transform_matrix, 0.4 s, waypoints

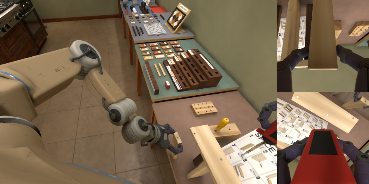R 366 -165 499, -1 0 -100, 34 94 -1, 34, tips 0 -27 145, 0 24 146. L 355 18 245, 49 -54 -68, 74 67 0, 38, tips 0 28 145, 0 -27 146. Base. Camera 84 41 788, 57 35 -74, 52 -86 0
right matrix: -0.940 0.341 -0.007 0.366 0.341 0.940 -0.003 -0.165 0.005 -0.006 -1.000 0.499; gripper: 0.034; thumb: 0.000 -0.027 0.145; index: 0.000 0.024 0.146
left matrix: -0.459 0.740 0.492 0.355 0.503 0.673 -0.542 0.018 -0.732 -0.002 -0.681 0.245; gripper: 0.038; thumb: 0.000 0.028 0.145; index: 0.000 -0.027 0.146
base: 0.000 0.000 0.000

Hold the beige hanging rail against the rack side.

right matrix: -0.746 0.666 0.000 0.399 0.666 0.746 0.018 -0.063 0.011 0.014 -1.000 0.463; gripper: 0.020; thumb: 0.000 0.012 0.126; index: 0.000 -0.028 0.108
left matrix: -0.466 0.742 0.483 0.355 0.513 0.671 -0.536 0.018 -0.722 -0.002 -0.692 0.245; gripper: 0.023; thumb: 0.000 -0.011 0.126; index: 0.000 0.028 0.111
base: 0.000 0.000 0.001
